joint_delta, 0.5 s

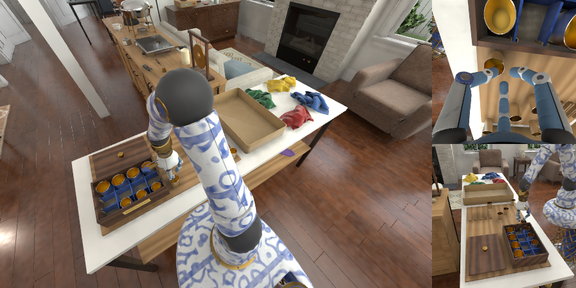R joints -6 24 3 123 -2 33 35, 435 60 87, 0 0 -100, 91 -41 0, 23, tips 0 -20 146, 17 10 146, -17 10 146. Torso joints 536. Base. Camera 4 109 756, 53 -35 -77, -55 -83 0

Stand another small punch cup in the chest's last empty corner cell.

R499511498502498487501492t500504500i497497500m504498500 B500500500
